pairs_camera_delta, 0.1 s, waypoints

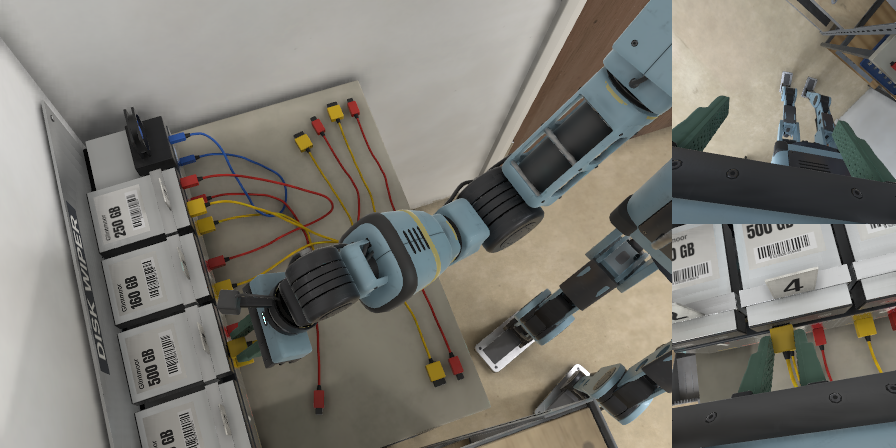R -129 168 908, -54 46 70, -32 -89 34, 23. L 477 298 576, 0 35 94, -66 -71 26, 110. Camera 1030, 0 -36 -93

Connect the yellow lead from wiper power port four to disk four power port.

R: position x=-18 y=+6 z=+1 rotation rx=-0.3 ry=-0.8 rz=+0.4 grip=-23 | L: position x=-4 y=+1 z=+0 rotation rx=-0.1 ry=+0.3 rz=-0.1
